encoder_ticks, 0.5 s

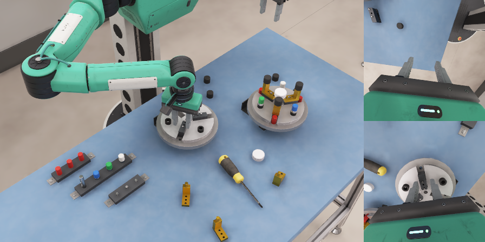R joints 91 59 -93 115 -90 88 -65, 518 -288 105, -1 0 -100, -86 -51 0, 30. L joints 112 61 -98 135 -75 90 -16, 395 238 198, 0 0 -100, -100 0 0, 56. Torso joints 613. Base. Camera 1193 -872 1116, -50 43 -75, 66 75 0
3085,2724,995,3360,1026,3052,1312,30,3321,2737,934,3588,1196,3075,1869,56,613,0,0,2048

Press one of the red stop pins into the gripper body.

3082,2931,1006,3429,1025,3060,1457,33,3314,2738,929,3590,1185,3069,1869,56,619,0,0,2048
